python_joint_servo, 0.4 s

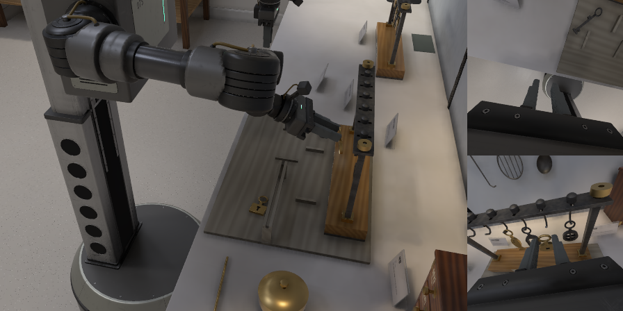R joints 94 15 -113 116 -72 -71 4, 614 -97 973, 90 12 -42, 12 -99 -1, 27. L joints 126 50 -127 139 -68 8 -8, 375 329 981, 0 0 -100, -1 -100 0, 24. Torso joints 727. Base. Camera 578 -1038 1647, -17 75 -64, 97 23 1
right.servo_j([1.641, 0.266, -1.974, 2.018, -1.249, -1.242, 0.069])
right.gripper.move(0.027)
left.servo_j([2.190, 0.878, -2.222, 2.419, -1.188, 0.140, -0.137])
left.gripper.move(0.024)
torso.move(0.727)
base.move(0.000, 0.000, 0.000)

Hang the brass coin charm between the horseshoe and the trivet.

right.servo_j([1.745, 0.176, -2.007, 1.879, -1.273, -0.913, 0.174])
right.gripper.move(0.025)
left.servo_j([2.191, 0.877, -2.222, 2.418, -1.188, 0.142, -0.137])
